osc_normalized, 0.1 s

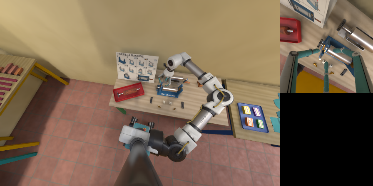R 565 -94 191, -6 1 -100, 14 -99 -2, 56, tips 0 -35 199, 30 17 200, -29 17 200. Base. Camera 84 10 1018, 34 11 -93, 28 -96 0

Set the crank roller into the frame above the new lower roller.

[0.062, -0.057, 0.023, 0.000, -0.003, -0.168, 0.05, 0.000, -0.020, 0.000, 0.018, 0.009, 0.002, -0.016, 0.011, 0.003, 0.000, 0.000, 0.000]
